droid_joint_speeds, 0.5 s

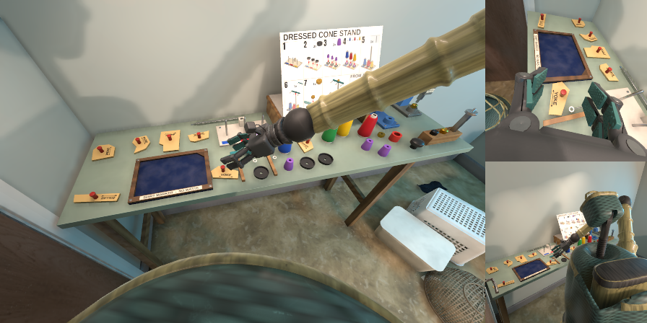R joints 134 24 39 129 60 -10 44, 555 111 915, 3 80 -60, 100 -4 1, 75. Torso joints 512. Camera 128 11 1359, 66 10 -74, 15 -99 0

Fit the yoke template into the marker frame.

[-0.21, 0.11, 0.19, 0.01, 0.05, 0.28, -0.09, 0.33, 0.000]
